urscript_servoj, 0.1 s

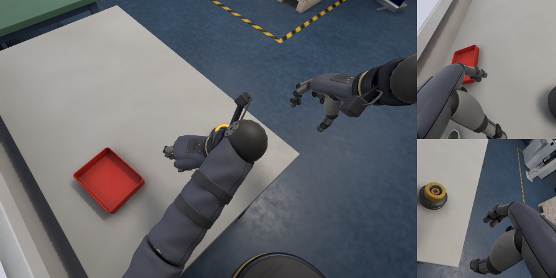R joints 87 52 -60 124 67 -104 69, 488 -203 1042, 0 0 -100, 99 -12 0, 70, tips 15 5 124, 24 89 126, 6 89 125, -10 40 66, -22 39 60. L joints 78 18 -70 96 41 -113 101, 586 64 951, 6 -8 -100, -78 -63 0, 96, tips 15 12 123, 24 -105 124, 6 -106 125, -10 -40 66, -22 -39 59. Torso joints 611. Camera 376 189 1458, 40 -32 -86, -59 -81 3
servoj([1.5137, 0.8989, -1.0514, 2.1600, 1.1612, -1.8111, 1.2067]) # right
rq_move(70) # right
set_thumb([0.015, 0.005, 0.124]) # right
set_index([0.024, 0.089, 0.126]) # right
set_middle([0.006, 0.089, 0.125]) # right
set_ring([-0.010, 0.040, 0.066]) # right
set_little([-0.022, 0.039, 0.060]) # right
servoj([1.3700, 0.3060, -1.2197, 1.6669, 0.7142, -1.9798, 1.7684]) # left
rq_move(0) # left
set_thumb([0.015, 0.012, 0.123]) # left
set_index([0.024, -0.105, 0.124]) # left
set_middle([0.006, -0.106, 0.125]) # left
set_ring([-0.010, -0.040, 0.066]) # left
set_little([-0.022, -0.039, 0.059]) # left
set_torso([0.611])

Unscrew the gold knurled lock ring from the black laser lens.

servoj([1.6223, 0.7915, -1.1936, 2.0671, 1.1376, -1.8478, 1.3683]) # right
rq_move(69) # right
set_thumb([0.015, 0.004, 0.124]) # right
set_index([0.023, 0.090, 0.126]) # right
set_little([-0.021, 0.039, 0.060]) # right
servoj([1.3591, 0.2494, -1.2453, 1.6374, 0.6909, -2.0069, 1.9372]) # left
set_index([0.023, -0.106, 0.124]) # left
set_middle([0.005, -0.106, 0.125]) # left
set_little([-0.021, -0.039, 0.059]) # left
